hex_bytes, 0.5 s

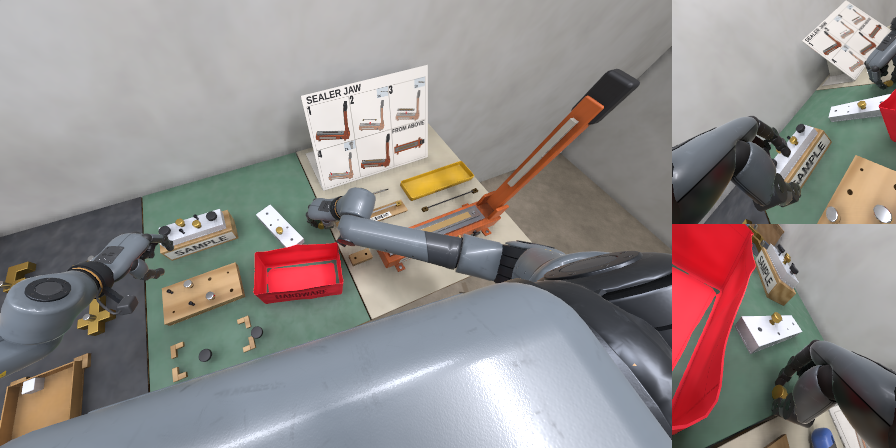R -46 699 397, 1 99 15, -92 -5 40, 5, tips 16 31 124, 25 61 125, 6 44 71, -13 40 63. L -396 543 219, 0 98 20, -2 20 -98, 24, tips 17 -19 124, 26 -74 125, 6 -44 75, -13 -40 66. Base. Camera 717, 0 87 50, 100 0 0

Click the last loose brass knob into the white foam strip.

7F283174E7FC876824FFF8008008008007F07F48008017D17FF8007CF800800800800800800C02800800800800800800800800800800800800800800800
